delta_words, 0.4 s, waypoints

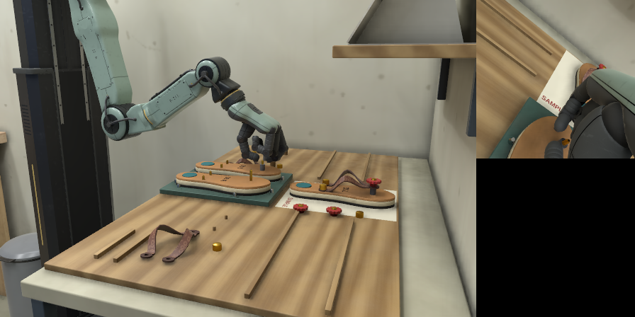R 61 279 1042, 0 100 0, 94 0 -34, 6, tips 22 38 128, 24 74 131, 8 52 83, -13 50 73. Base. Camera 343, 0 25 97, 100 0 0

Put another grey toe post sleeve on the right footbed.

R right 14 down 4 away 142 tipaway 0 close 1t500500500i500500500m500501506r500498507 B500500500
